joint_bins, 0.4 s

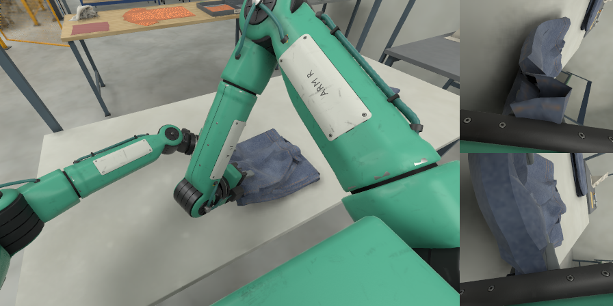R joints 112 5 -145 124 -96 97 100, 448 -250 875, 28 -84 -46, 1 -48 88, 15. L joints 73 4 -91 71 131 -38 -151, 571 -252 868, -20 -87 -44, 1 -46 89, 19. Torso joints 581. Base. Head -26 46. Camera 129 -36 1373, 62 -30 -72, -43 -90 0

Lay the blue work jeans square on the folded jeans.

128 128 128 128 128 128 128 18 133 128 125 129 126 127 134 18 128 128 128 128 128 128
